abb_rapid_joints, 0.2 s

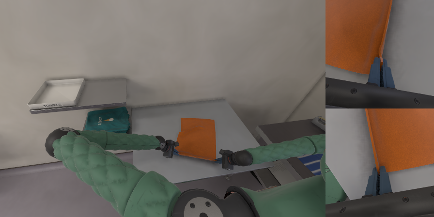R joints 58 52 -106 133 -163 57 26, 495 -95 33, 40 35 -84, 90 -31 30, 3. L joints 79 55 -122 116 88 -20 115, 581 160 28, 6 -63 -77, -90 30 -32, 3. Torso joints 831. Base. Camera 31 334 966, 73 -9 -67, -10 -99 2
T_ROB_R: MoveAbsJ [57.6,52.0,-105.5,132.6,-162.8,56.5,25.9], vmax, fine, tool0;
T_ROB_R: g_MoveTo 2.9;
T_ROB_L: MoveAbsJ [79.2,55.0,-122.4,115.9,88.1,-20.2,115.3], vmax, fine, tool0;
T_ROB_L: g_MoveTo 3.0;
Set_torso [831.1];
Set_base [0.0,0.0,0.0];

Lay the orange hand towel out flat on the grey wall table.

T_ROB_R: MoveAbsJ [56.6,51.8,-105.4,133.5,-164.0,57.6,26.5], vmax, fine, tool0;
T_ROB_R: g_MoveTo 0.0;
T_ROB_L: MoveAbsJ [79.1,56.4,-122.8,117.6,85.0,-20.4,117.6], vmax, fine, tool0;
T_ROB_L: g_MoveTo 0.0;
Set_base [0.0,-0.1,0.0];
